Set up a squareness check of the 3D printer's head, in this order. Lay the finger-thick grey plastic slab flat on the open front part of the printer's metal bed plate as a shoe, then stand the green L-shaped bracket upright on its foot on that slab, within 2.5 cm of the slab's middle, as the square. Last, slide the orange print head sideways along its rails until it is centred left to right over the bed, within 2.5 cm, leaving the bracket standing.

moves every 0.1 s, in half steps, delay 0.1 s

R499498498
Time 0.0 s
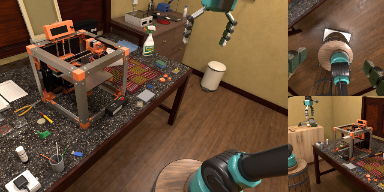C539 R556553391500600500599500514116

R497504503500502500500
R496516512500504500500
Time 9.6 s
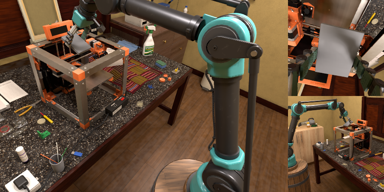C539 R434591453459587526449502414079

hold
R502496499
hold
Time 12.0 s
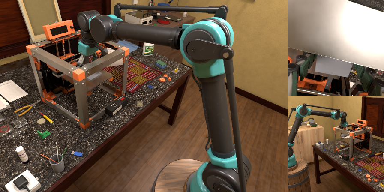C539 R445627448489599507450500414079

R482548521
R489540517
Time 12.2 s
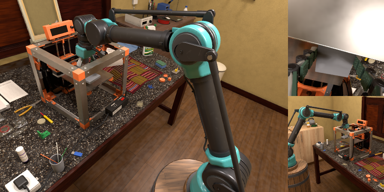C539 R443634450493600505450500414079

R494530508
R499518503
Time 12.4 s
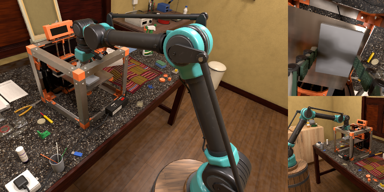C539 R441639452493600504450500414079

R500508500500500500511
R502502499
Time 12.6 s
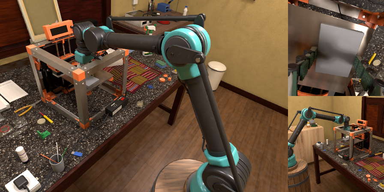C539 R441641453493600505450500414079

hold
hold
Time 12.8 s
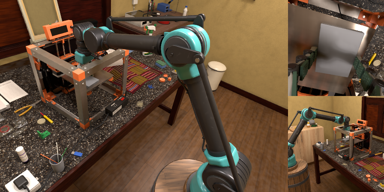C539 R441642453493600504450500414080

hold
hold
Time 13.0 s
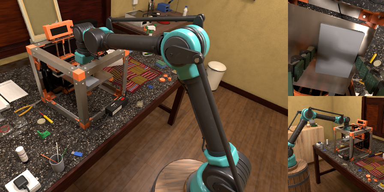C539 R441642453493600504450500414090

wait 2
R503488497
R503478497
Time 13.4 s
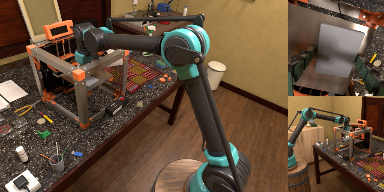C539 R441642453493600504450500414090

R504460492
R505442490
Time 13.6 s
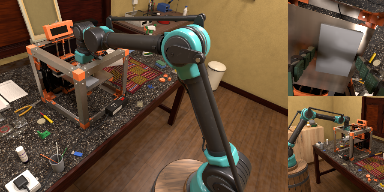C539 R441640453493600504450500414090

R507422485499500498500
R507408485496500495500
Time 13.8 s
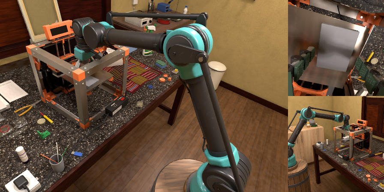C539 R441635452493600504450500414090

R506398487495498493500
R506394492495494491496
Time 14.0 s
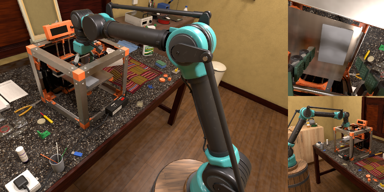C539 R442625450495600503450500414090

R500392489495486493500
R491396482498478494491
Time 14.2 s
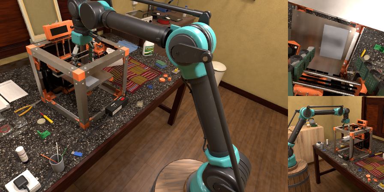C539 R442614449498600501451500413090

R479408465499470498500
R467424448500466500487
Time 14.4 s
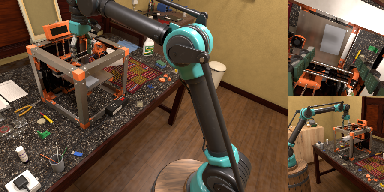C539 R441606449500600500456500410090

R454444431500464500500
R446462419500464500495
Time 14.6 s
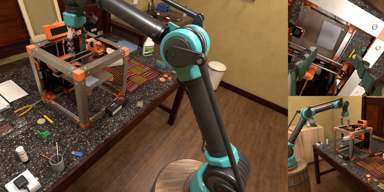C539 R438595443500600500470500405078

R441480413500464500500
R441494413499464503495
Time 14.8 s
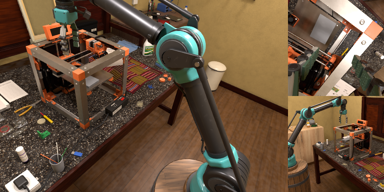C539 R432591435501600500483500402073

R442512414499464503500
R445528418500466500496
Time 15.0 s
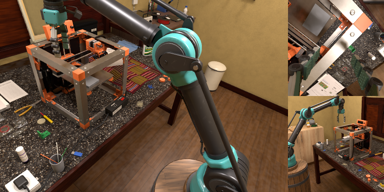C539 R425591426500600500496500400069

R451546426500466500500
R456562437498464501500
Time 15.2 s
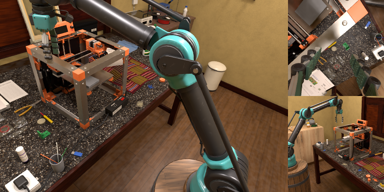C539 R419594417500600501509501400065

R464576447498464501500
R469586454498466501500
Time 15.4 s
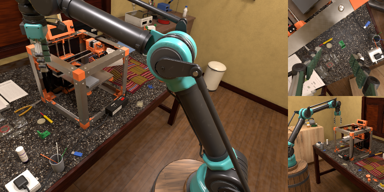C539 R414601410500600500522500402065

R473592461500466500500
R477594466500464500500
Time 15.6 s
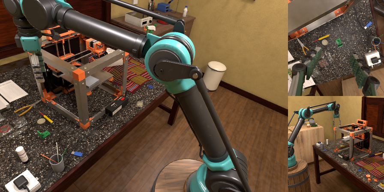C539 R410610405500600500534500406065

R479594465500464500500
R480594469498466501500
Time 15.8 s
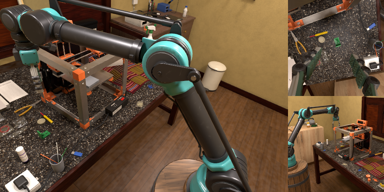C539 R407621401500600501547500412065

R481596471498466501500
R482596473500466500500
